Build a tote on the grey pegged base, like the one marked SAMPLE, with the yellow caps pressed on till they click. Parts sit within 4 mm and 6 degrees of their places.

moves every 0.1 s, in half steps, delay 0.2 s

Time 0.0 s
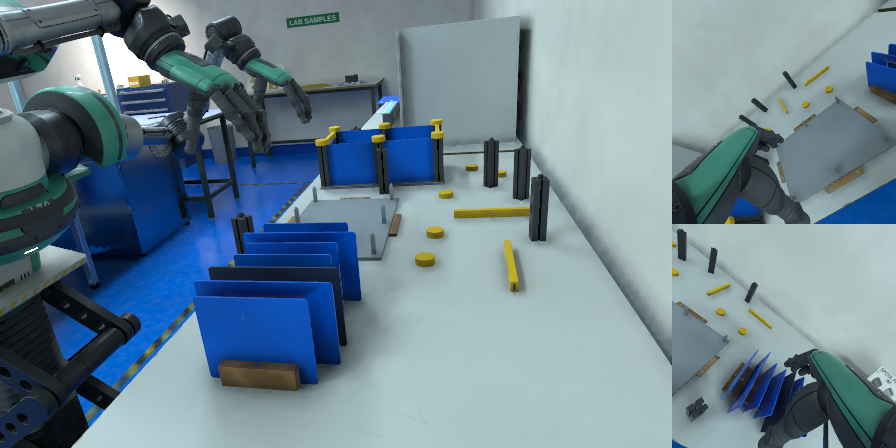C521 R458531420500600499597500476096t515488623i521606624m504606625r487607622l472604602e397499350 L468536515501600501403501524096t515512623i521394624m504394625r487393622l472396602e397546560

hold
R497492501 L498492499
R496474500e499488502 L497474501e498480499
R495454501499500497500e495472504 L495454501499500497500e494458499
R496440502e490458508 L495442501e488442500
R497448501e490458508 L496448500e489438503
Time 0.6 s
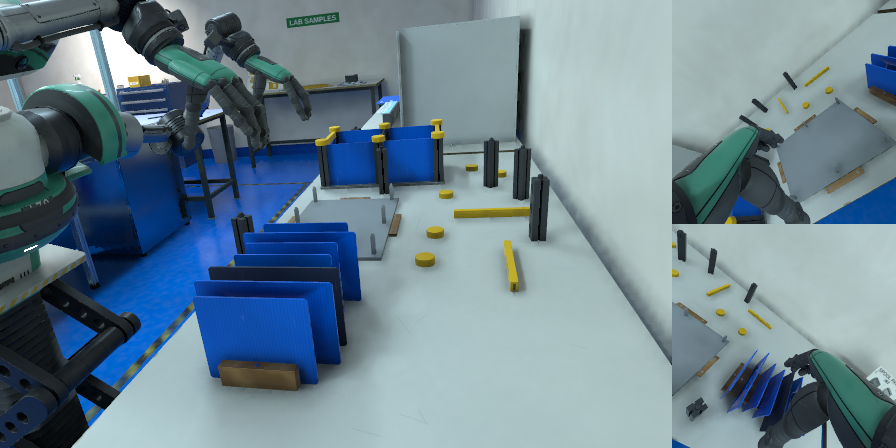C521 R458526420500600499597500476096t515488623i521606624m504606625r487607622l472604602e396496350 L468530515502600500403501524096t515512623i521394624m504394625r487393622l472396602e397541560

R501456498e491462507 L503456499e492442502
R505474499501500503500e493470503 L507472497501500503500e493456500
R507492497 L507490497e498480496
Le498494499
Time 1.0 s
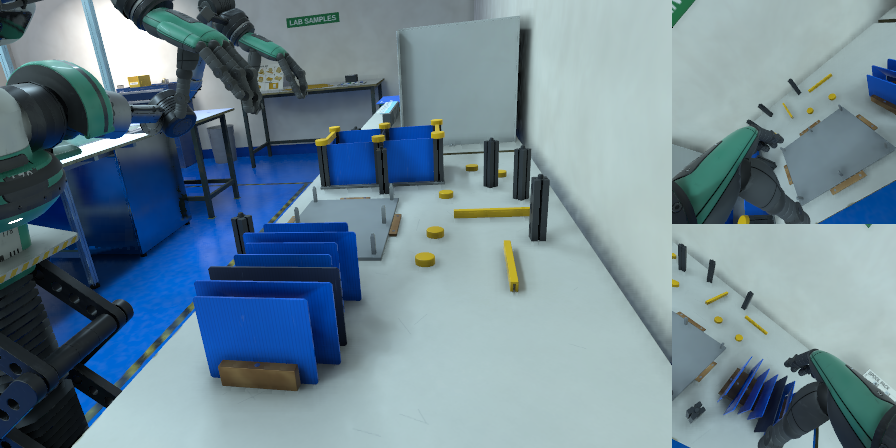C521 R458517420500600499597500476096t515488623i521606624m504606625r487607622l472604602e394488352 L468521515501600500403501524096t515512623i521394624m504394625r487393622l472396602e395530560

hold
hold
hold
hold
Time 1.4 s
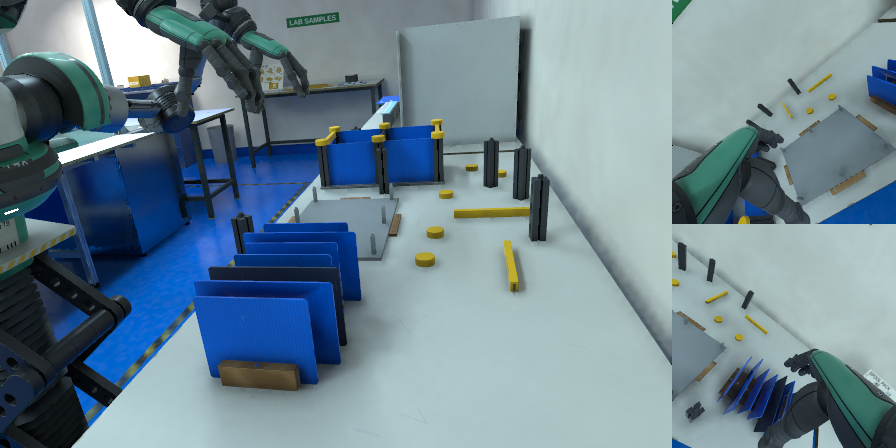C521 R458517420500600499597500476096t515488623i521606624m504606625r487607622l472604602e394488352 L468522515501600501403501524096t515512623i521394624m504394625r487393622l472396602e394529560

Rr500499500
Ri501500500m501500500r500482501l500495503
Ri502500500r501452490l503467506 L500500500
Rm502500500r502437461l507440489
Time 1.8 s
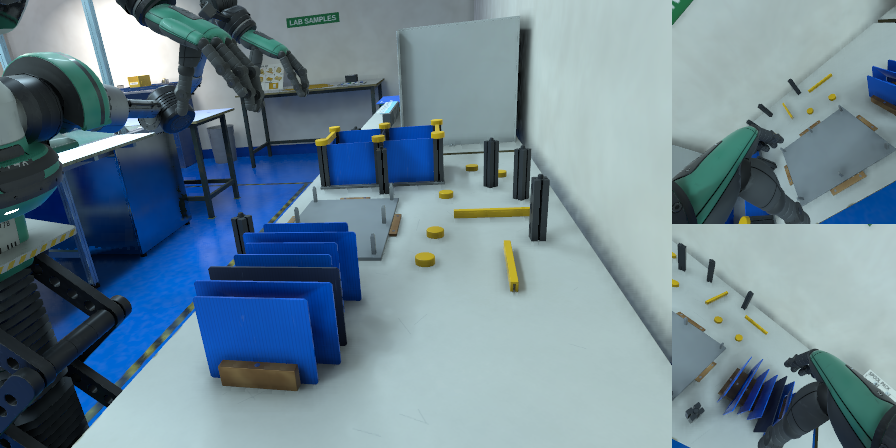C521 R458517420500600499597500476096t515488623i521606624m504606625r487603622l472604603e394488352 L468521515501600501403501524096t515512623i521394624m504394625r487393622l472396602e394529560

Ri502500500r502454449l507441460
Rr502480458l503468454
Rr501497482l501493468
Rl501501491
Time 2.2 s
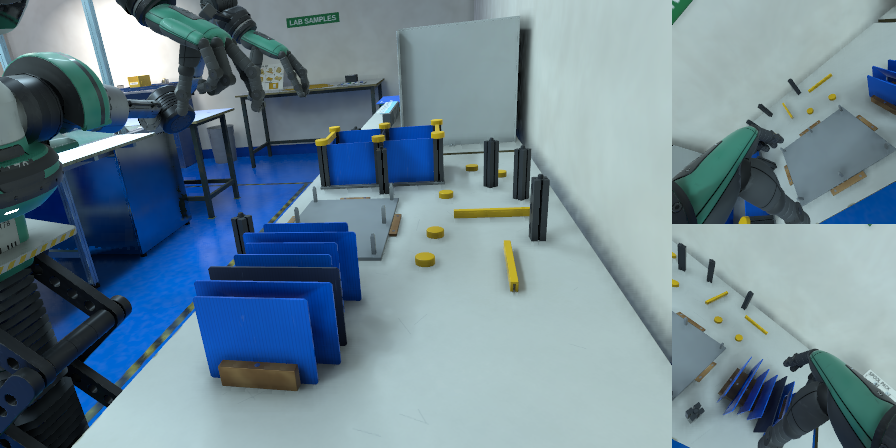C521 R458517420500600499597500476096t515488623i524605624m506606625r490540575l478537572e394488352 L468522515501600501403501524096t515512623i521394624m504394625r487393622l472396602e394529560

R499502502r500500495l500501496 L499498502
R498514511500504500500r500500498l500500498 L500490507500504500500
R497532521500508500500t500502501i500495501m500498500r500501496 L499482518500510500500t500498501i500502501m500502500r500502500l500501501
R494562538500514500500t500507501i500489501m500492500l500500499 L499482548500524500500t500493501i500507501m500508500r500508500l500505503
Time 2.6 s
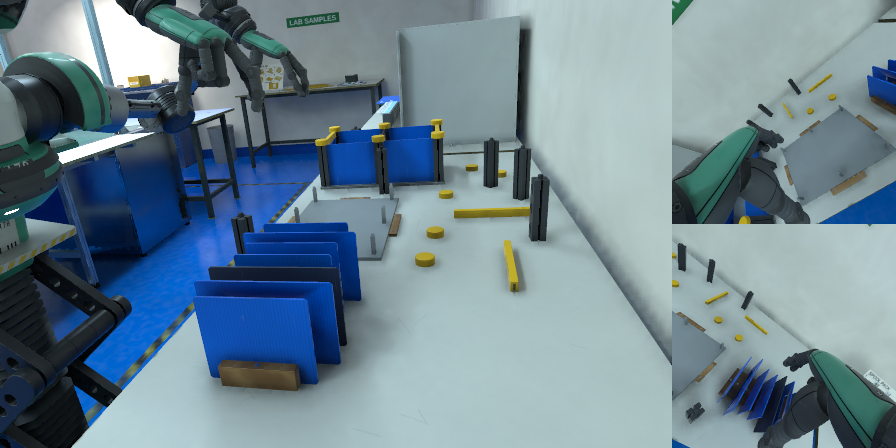C521 R458518420500600499597500475096t515488623i524605624m506606625r490540567l478539561e395488352 L468521515501600501403501525096t515512623i521394624m504394625r487393622l472396602e394529560

R489588554500520500500t500511501i500486501m500488500 L498492581500540500500t500489501i500511501m500512500r500512500l500508504
R488608567500524500500t500512501i500488500m500488500 L497506606498554499500t500488500i500513500m500512500r500512500l500508504e493528496
R487614572500526500500t500513500i500489500m500488500 L497516615498558499500t500488500i500511500m500512500r500512500l501508504e485506505
R487612569502526501500t500512500i500489500m500488500 L496516596500548500500t500488500i500512500m500512500r500512500l501507503e481486512
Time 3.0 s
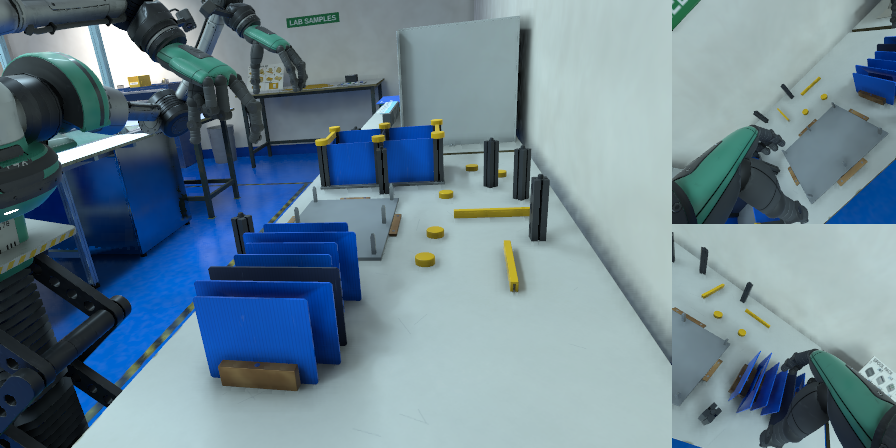C521 R456535430500600500593500463080t515498624i524591626m506595625r490540566l478539560e400492360 L468519529501600500412501548081t515501624i521406625m504405625r488404622l472403606e394533559

R485604563503526499500t500512500i500489500m500488500 L497510563502534501500t500486500i500512500m500512500r500512500l501509502e485472514
R488582547501520498500t500512500i500494500m500488500 L498502531503518499500t500487500i500512500m500512500r500512500l500512501e490482508
R493554531500512500500t500509500i500495500m500495500 Lt500495500i500501500m500501500r500506500l500509500e495492504
R498526515500506500500t500503500i500497500m500495500 Lt501482497i500509499m500505499r500505500l499507500
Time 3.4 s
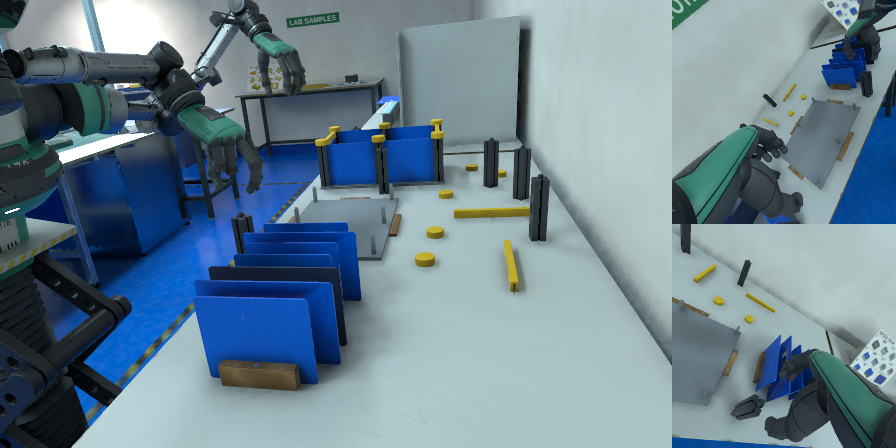C521 R453556443500600500585500448053t515512625i524579626m506581625r490540566l478539560e407500374 L467522544501600500428501569051t515486624i521421625m504419625r488419622l473415609e391530562

Rt500502500 L499500497t500499500i500503500m500503500l500501500
Rt500508499i499495499m500494499l501500499 Lt500493499i500506499m500504499l500502500
Rt500501500i500499500m500499500l501500500 Lt499506501i500499500m500502500
R498498499t499500500
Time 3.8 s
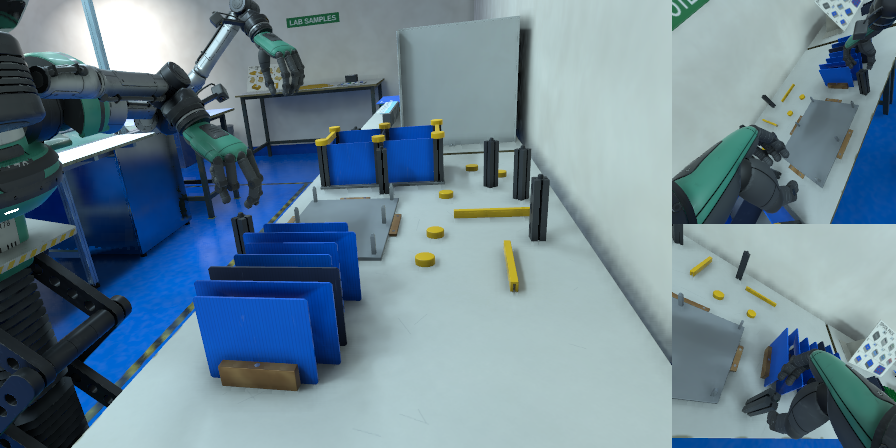C521 R453559445500600500584500445043t515518624i524575625m506575625r490540566l478539560e408502377 L467521544501600500428501570038t515478624i521426625m504424625r488424622l473420609e390530562

Rt500497500
R500500500t500502500i500498500m500498500
R501506498t501508499i500495499m500496499l500500499
R501514498t500501500i500498500m500499500l499500500
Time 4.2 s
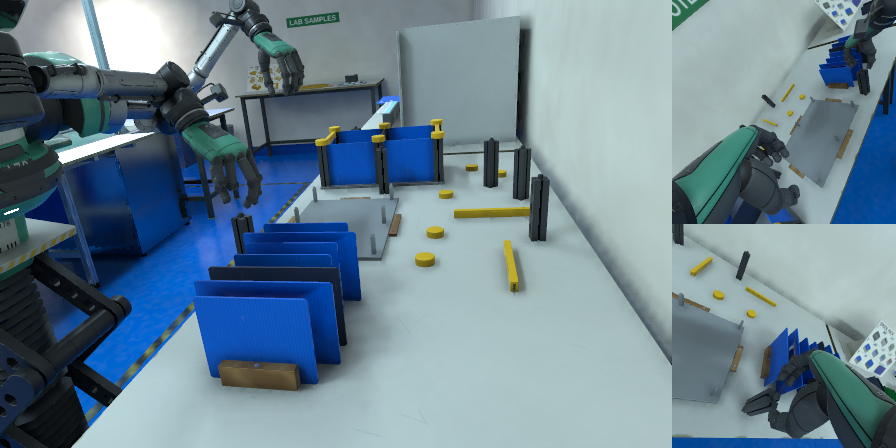C521 R453559445500600500584500445041t515519624i524575626m506575625r490540566l479539560e408502377 L467521544501600500428501569041t515481624i521425625m504424625r488424622l473422609e390530562

R501528498t500510498i500495499m500495499l500500499
R501540498500498500500t499498500i500501500m500500501l500500501
R498548499i500501500l501500500
R498550499t500495501
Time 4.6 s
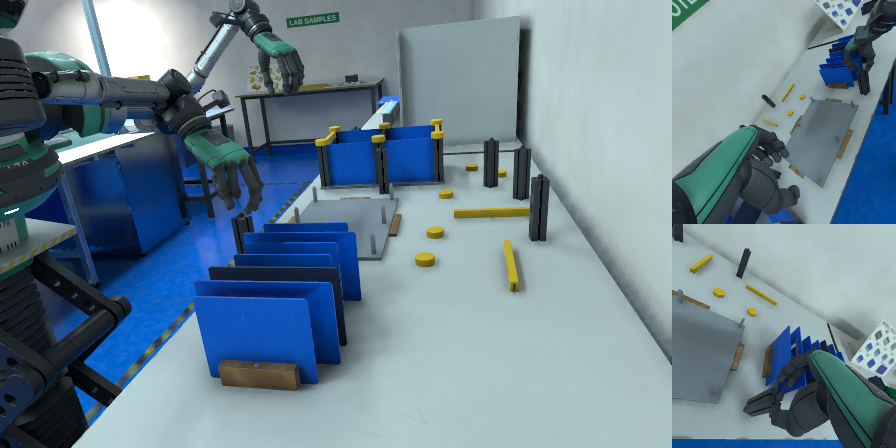C521 R453564445500600500584500446029t515526623i524570625m506571625r490540566l479539559e408504377 L467521544501600500428501569042t515481624i521425625m504424625r488424622l473422609e390530562

R500542500
R500532500
R500516500
hold
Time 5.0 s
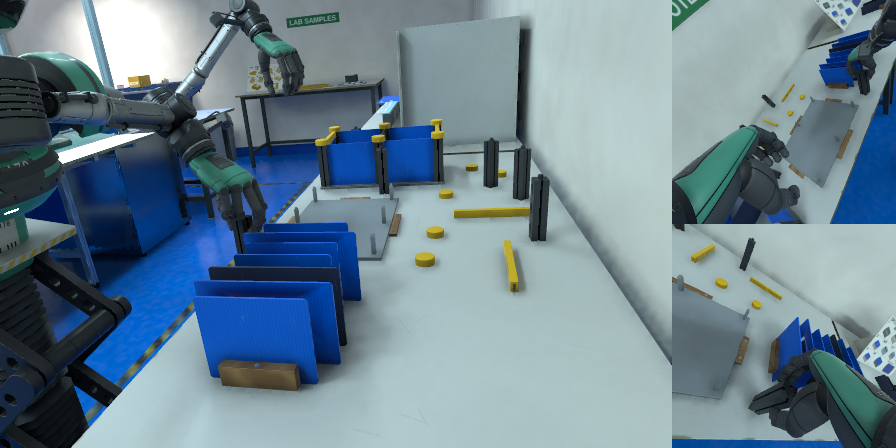C521 R453573445500600500584500446036t515521624i524572625m506572626r490540566l479539559e409508377 L467521544501600500428501569042t515481624i521425625m504424625r488424622l473422609e390530562

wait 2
Rt500505500i500496500m500494499
hold
Rt500505500i500496500m500494500
Rt500504500i500496500m500496500
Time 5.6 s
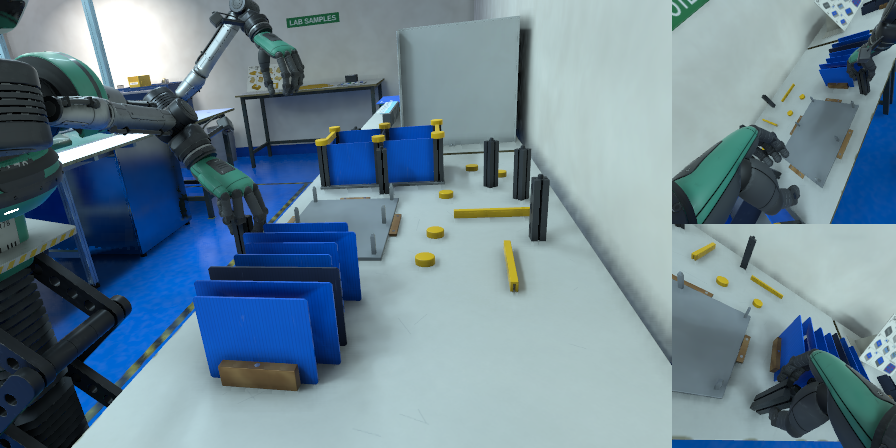C521 R453574445500600500584500446032t515523624i524570625m506570625r490540566l479539559e409508377 L467521544501600500428501569042t515481624i521425625m504424625r488424622l473422609e390530562

Rt500504500i500496500m500496500
Ri500496500m500499500
Rt500499500i500498500
Rt500506499m500497499
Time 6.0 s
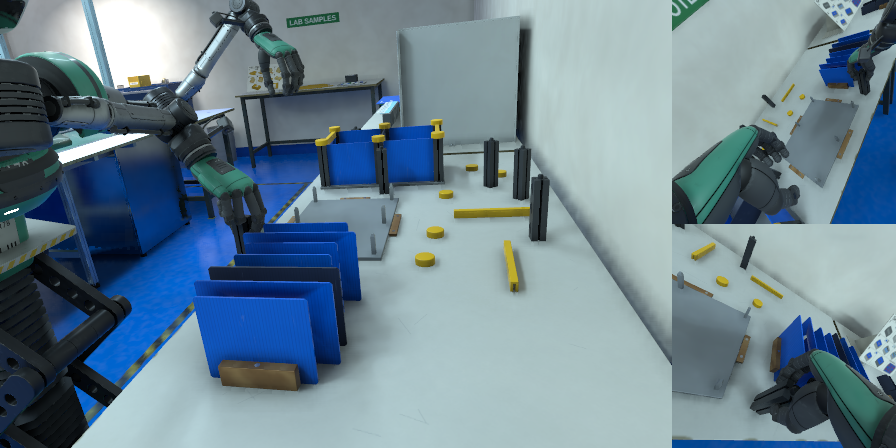C521 R453574445500600500584500446024t515527624i524566625m506565625r490540566l479539559e409508377 L467521544501600500428501569042t515481624i521425625m504424625r488424622l473422609e390530562

Rt501513497i499495499m500494498r500500497l500500498
Rt502518495i499493498m500491497
R500488500r500500497l501500497
R500466500t501517495i499491497m500490496r500500497l501501497
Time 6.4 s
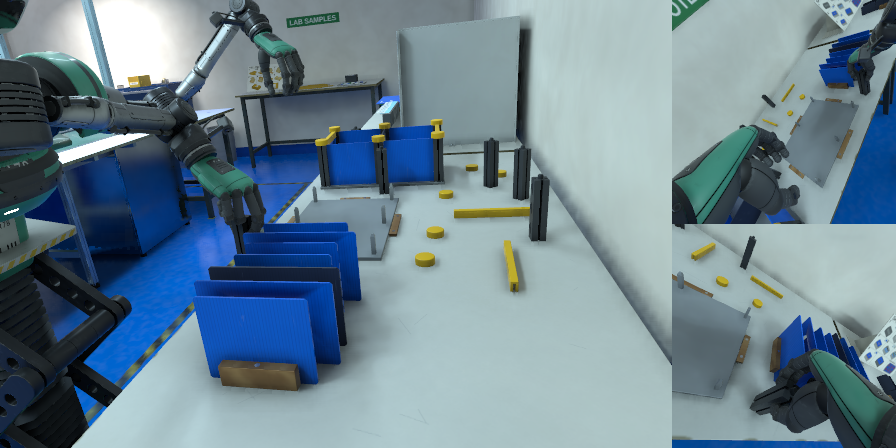C521 R453574445500600500584500446022t515528624i524565626m506565625r490540564l479539558e409508377 L467521544501600500428501569042t515481624i521425625m504424625r488424622l473422609e390530562

R504440512501494498500
R516416535501482498500r500500497l500500498
R527418563500470500500r500500497l500500498e502478536
R537444590498456499500e506506552
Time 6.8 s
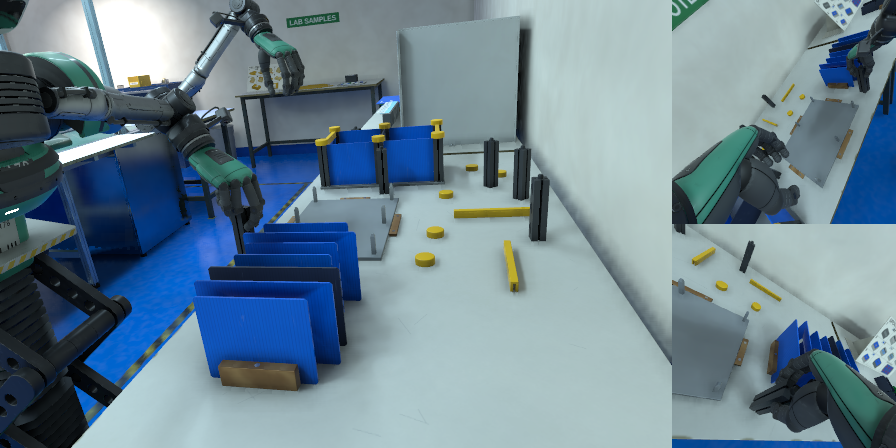C521 R454566446501600500586500448021t515529624i524565625m507564625r490540561l479540555e408503378 L467521544501600500428501569042t515481624i521425625m504424625r488424622l473422609e390530562

R537480590498456499500m499491497r500501497l500501498e508526554
R527504563500468500500e504520540
R515514533501484498500e502514520
R505508510501494498500r499501499l500501499
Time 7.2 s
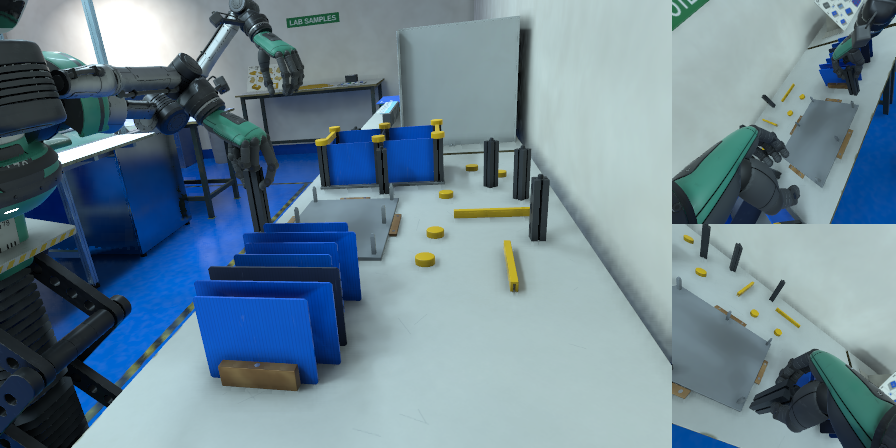C521 R461556463500600499596500474021t515529624i524565625m506564625r490541558l479540553e409506388 L467522544501600500428501569042t515481624i521425625m504424625r488424622l473422609e390530562

hold
hold
R500500500r500501499l500501499
hold
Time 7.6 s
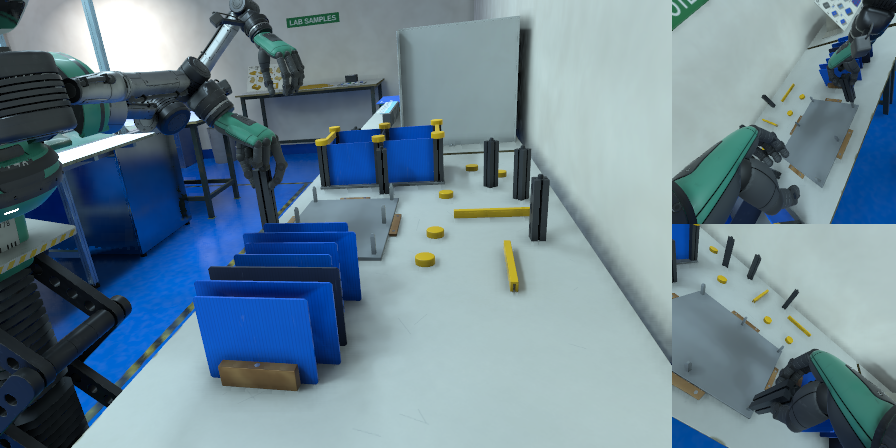C521 R462558465500600500598500478021t515529624i524565625m506564625r490542557l478541552e409506389 L467521544501600500428501569042t515481624i521425625m504424625r488424622l473422609e391530562

hold
R500504500
R500510500497498501500
R502518501
R502522501497498501500e501520505
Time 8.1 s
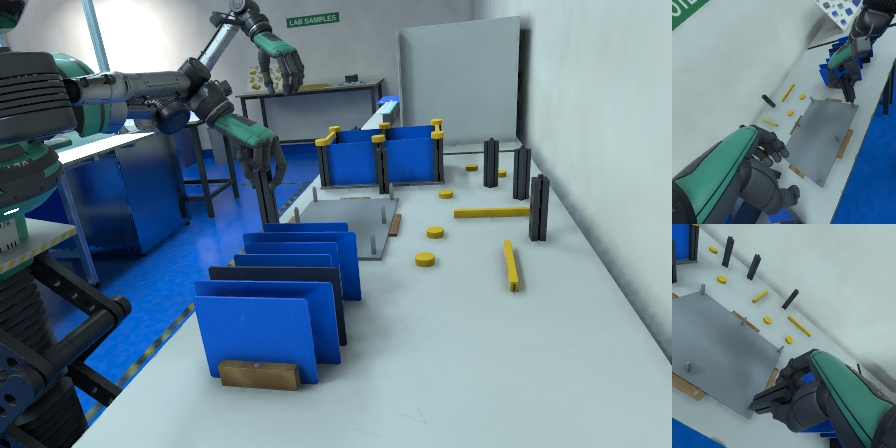C521 R462559465500600499598500478021t515529624i524565625m506564625r490542556l478542551e409507389 L467521544501600500428501569042t515481624i521425625m504424625r488424622l473422609e390530562

R500526500e502530504
R498530499e502532501
R498536499e502530501
R500538500e501534503
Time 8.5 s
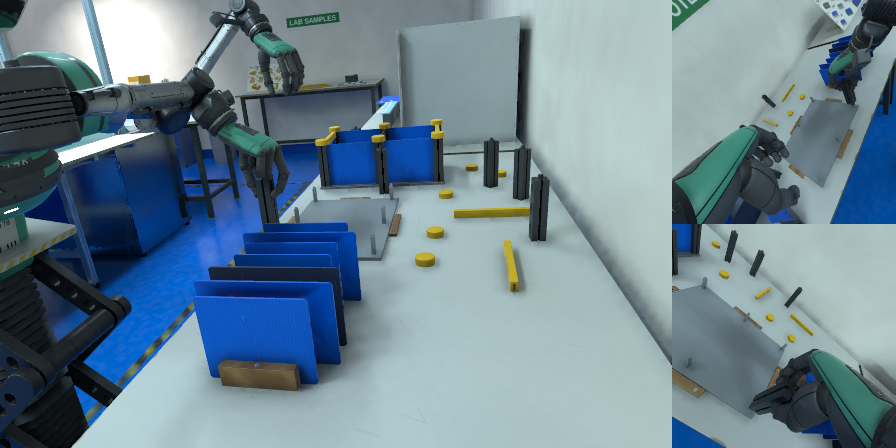C521 R462565465500600498598500479021t515529624i524565625m506564625r490542556l478542551e410512390 L467521544501600500428501569042t515481624i521425625m504424625r488424622l473422609e390530562

R500536500e501534503
R500528500e499530502
R500516500e501518503
hold
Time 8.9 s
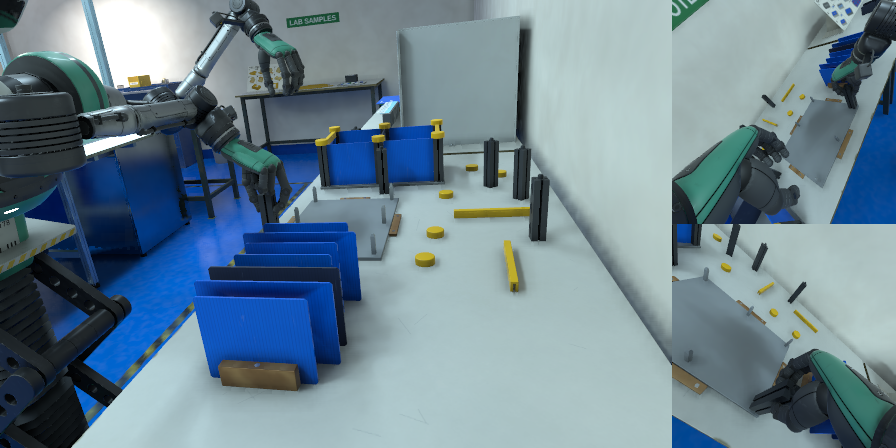C521 R462572465500600498598500479021t515529624i524565625m506564625r490542556l478542551e410518390 L467522544501600500428501569042t515481624i521425625m504424625r488424622l473422609e390530562

hold
hold
Rt501513497i499494499m500493498
R498500499t500505499i500498500m500498499
R500498500t500499500i500501500m500501500
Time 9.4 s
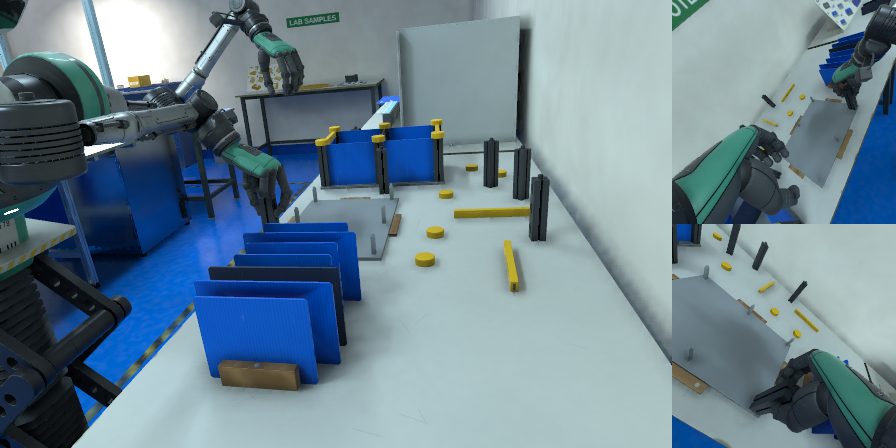C521 R462572465500600498598499479022t515528624i524565625m506564626r490542556l478542551e410519390 L467521544501600500428501569042t515481624i521425625m504424625r488424622l473422609e391530562

R500498500t500499500i500501500m500501500
R500498500t500498500i500502500m500502500
Rt500498500i500503500m500502500
Rt500495500i500506500m500507500r500499502l500499501
Rm500506500r500497503l501498504
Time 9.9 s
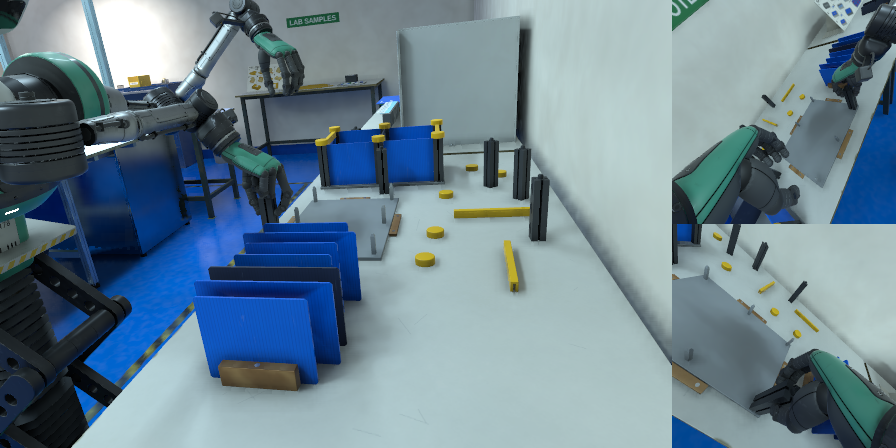C521 R462572465500600498598500479026t515526625i524567625m506566626r490542556l478542551e410519390 L467521544501600500428501569042t515481624i521425625m504424625r488424622l473422609e391530562

Rr500498506l500499503
Rl501498505
R500494500r500500503l500500503
R500476500r500500502l500500503
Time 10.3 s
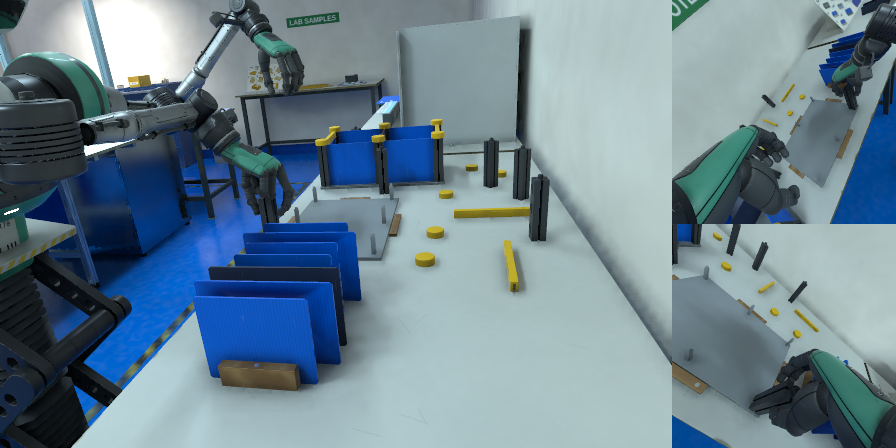C521 R462572465500600498598500479036t515522625i524572625m506572626r490540560l478541554e410519390 L467521544501600500428501569042t515481624i521425625m504424625r488424622l473422609e390530562

R498454499r500500502l500500502
R498426499r500500502
R500412500r500500502
R500420500r500500502l501500501
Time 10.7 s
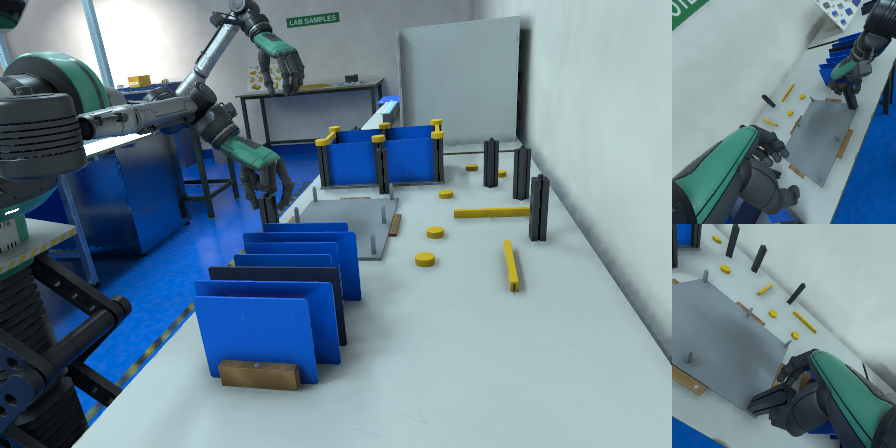C521 R462566465500600498598500479037t515521625i524572625m506573626r490540563l478540558e410515389 L467521544501600500428501569042t515481624i521425625m504424625r488424622l473422609e391530562

R499442502e497454505
R500470500
Rl500499501
R498500499
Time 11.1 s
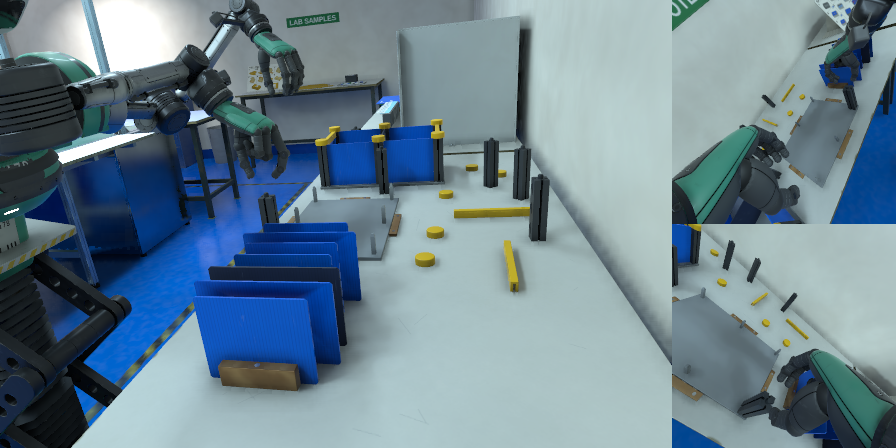C521 R462551465500600498598499479037t515521625i524572625m506573626r490540565l479540559e409506390 L467521544501600500428501569042t515481624i521425625m504424625r488424622l473422609e390530562

hold
B500501499
B503506495
B507515486
B513526476
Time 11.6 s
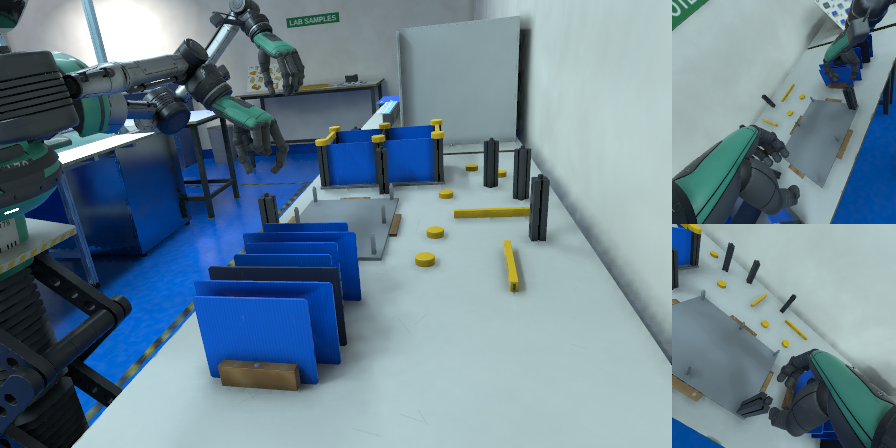C521 R462551465500600498598500479037t515521625i524572625m506573626r490540566l479539560e410506390 L467521544501600500428501570042t515481624i521425625m504424625r488424622l473422609e391530562

B517535467
B522544459
B526551452
B529557446
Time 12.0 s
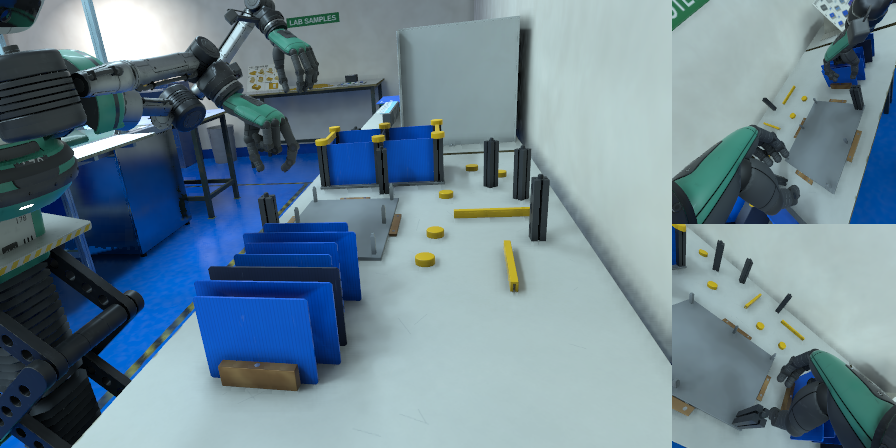C521 R471551465500600498596499472037t515521625i524572625m506573626r490540566l479539560e414506395 L482521543501600500433501575042t515481624i521425625m504424625r488424622l473422609e411530568

B531560443
B533562440
B534562440
B532561441
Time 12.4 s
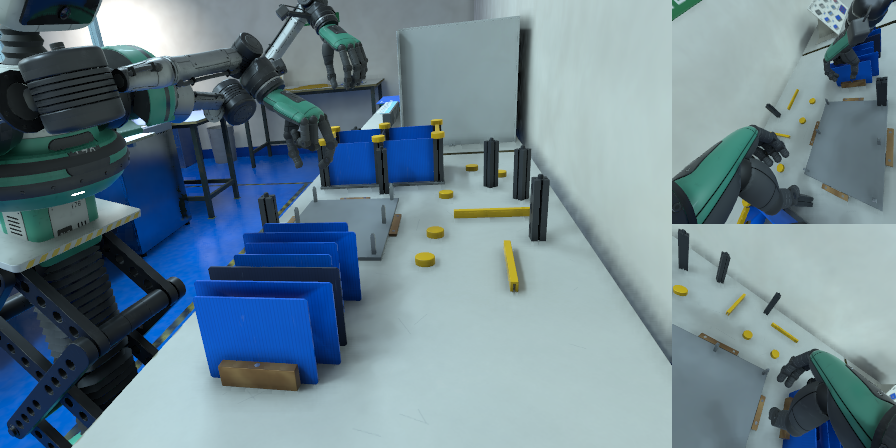C521 R491551464500600498591499457037t515521625i524572625m506573626r490540566l479539560e424506403 L513521539501600500446501584042t515481624i521425625m504424625r488424622l473422609e448530574

B530558445
B527554449
B524547455
B520539463
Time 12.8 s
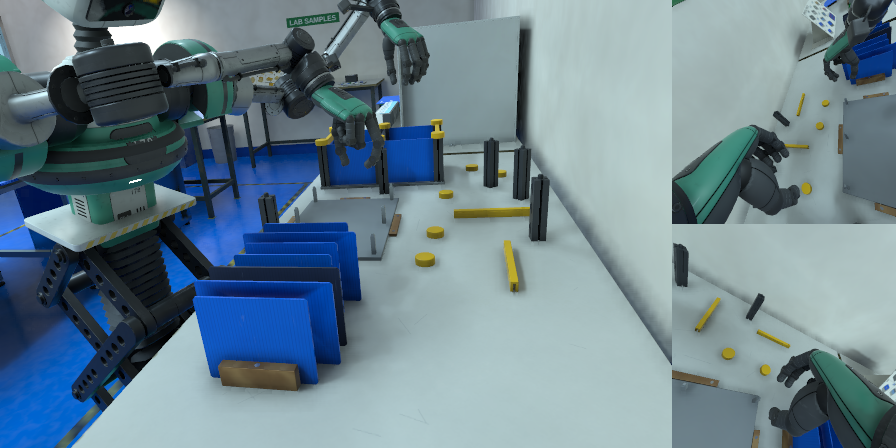C521 R511551459499600498582500443037t515521625i524572625m506573626r490540566l479539560e435506410 L546522529501600500460501592042t515481624i521425625m504424625r488424622l473422609e486530575

R498498496500500500500 L495496497500500500500 B515530472
B510520481
R494496499 B504510490
hold
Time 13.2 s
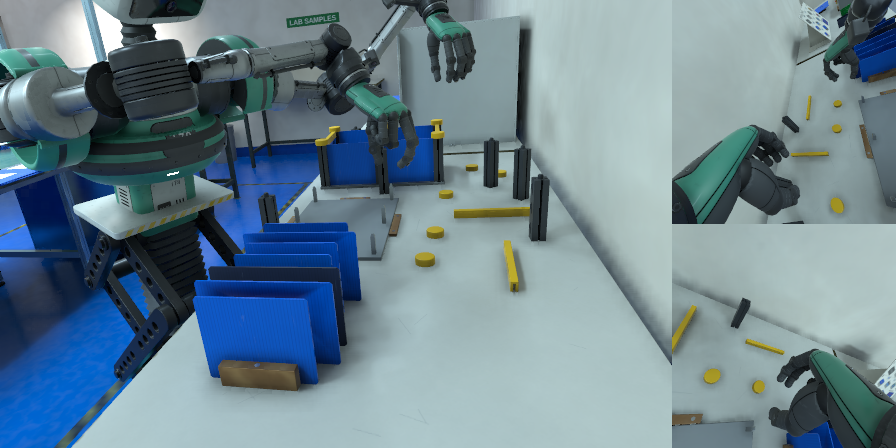C521 R524551453498600498576500435037t515521625i524572625m506573626r490540566l479539560e441506412 L565522521500600500469500595042t515481624i521425625m504424625r488424622l473422609e506530572

hold
hold
hold
hold
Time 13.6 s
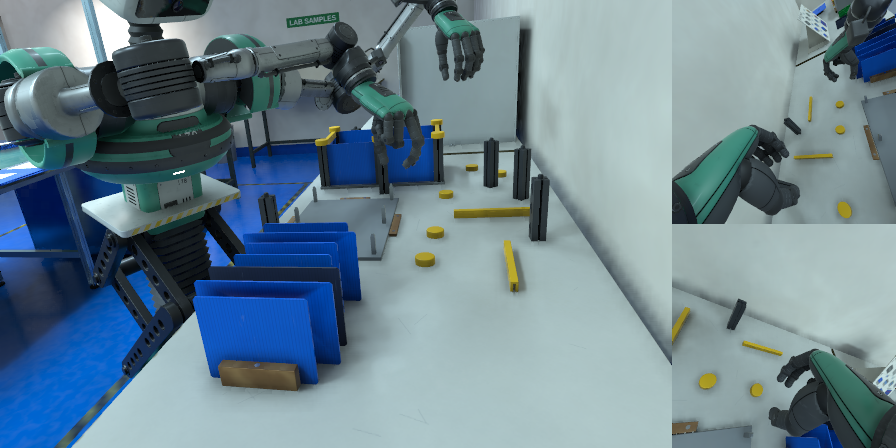C521 R523551453499600498576500435037t515521625i524572625m506573626r490540566l479539560e441506413 L565521520501600500470501596042t515481624i521425625m504424625r488424622l473422609e507530572

hold
hold
hold
Li500499501
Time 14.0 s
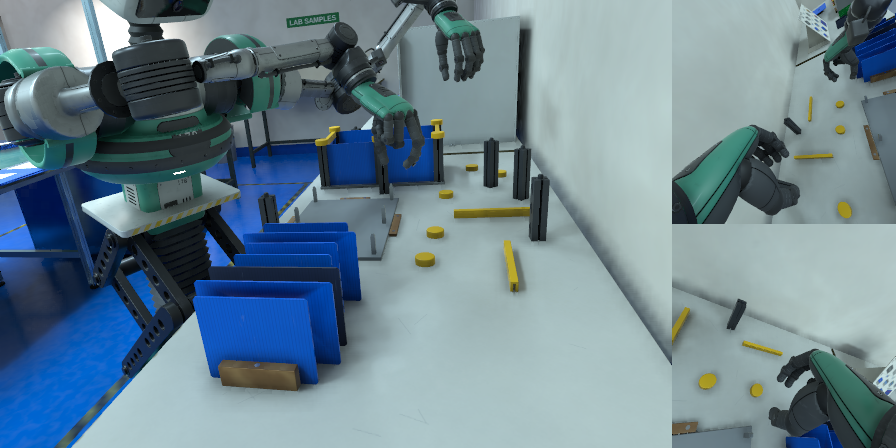C521 R524551453499600498576500435037t515521625i524572625m506573626r490540566l479539560e441506413 L566522520501600500470501596042t515481624i521425625m504424625r488424622l473422609e507530572

Lt500506501i500493502m500497501r500504499l500501500
Lt500516502i501483502m500487502r501520490l502512498
Lt500525500i502475499m501477501r502534469l505530487
Lt501525498i503477497m502474500r502531452l506538465
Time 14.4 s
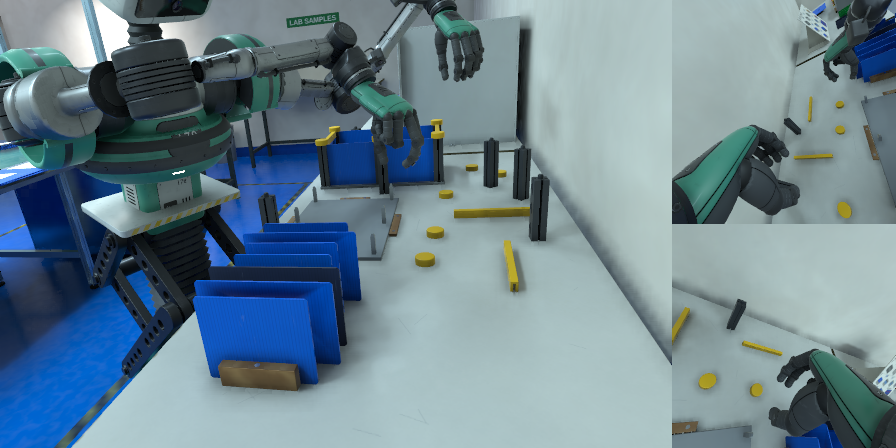C521 R524551453499600498576500435037t515521625i524572625m506573626r490540566l479539560e441506413 L566521520501600500470501596047t515484625i521421627m504423625r488426621l473422609e507530572

Lm502481498r502516458l504526455
Lt500508498m501490499r501503475l501509467
Ll501501486
Li500499500r500499497l501500498
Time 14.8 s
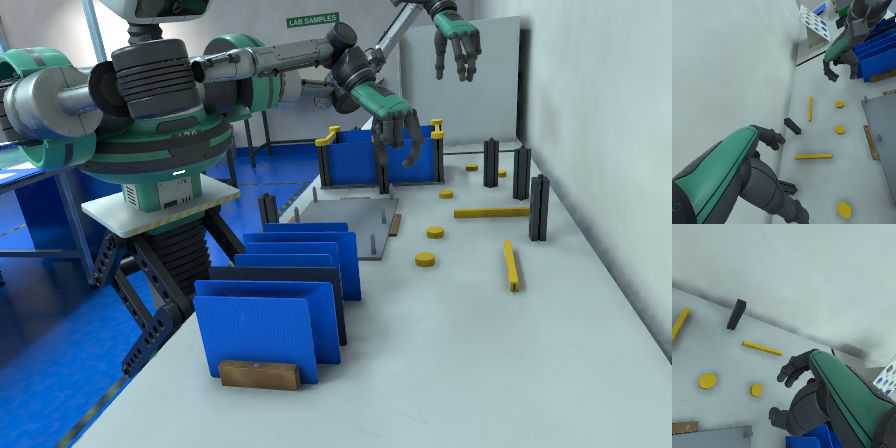C521 R524551453499600498576500435037t515521625i524572625m506573626r490540566l479539560e441506413 L566521520501600500470501596096t515511623i524395624m506395626r490461572l479462570e507530572

Lr500500498l501500496
L499500502l500499497e491486515
Lr500500499e485474526
Ll500500499e485470526
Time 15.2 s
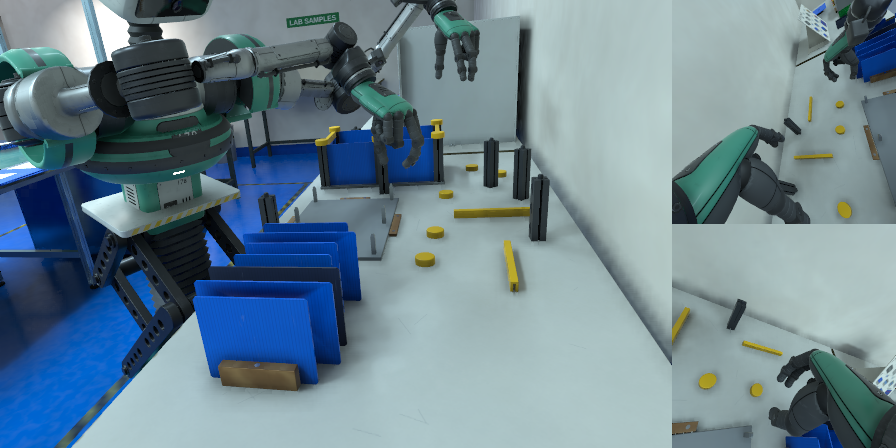C521 R524551453499600498576500435037t515521625i524572625m506573626r490540566l479539560e441506413 L566521520501600499470501596096t515512623i524394624m506393626r490460567l479461561e507529573

L499498502e489476519
Le491478515
L501500503500498500500e488482516
Le490484513
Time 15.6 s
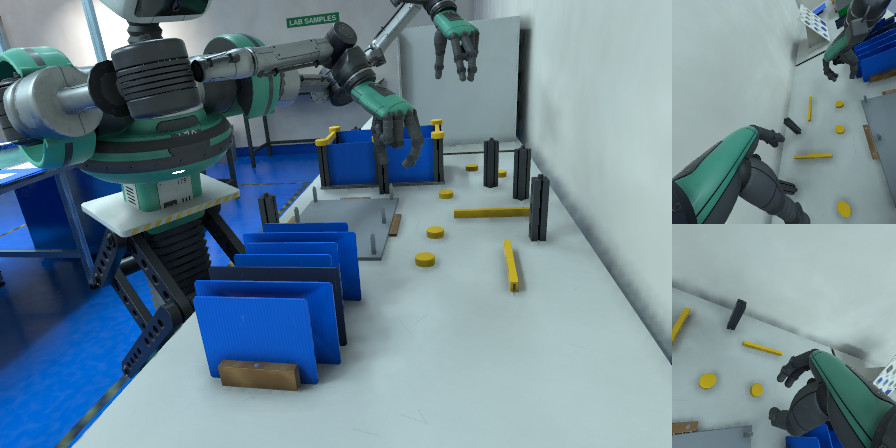C521 R524551453499600498576500435037t515521625i524572625m506573626r490540566l479539560e441506413 L566521520501600500471501596096t515512623i524394624m506393626r490460566l479461560e504524578

Le491486511
hold
L499498502e495484509
Le491484511
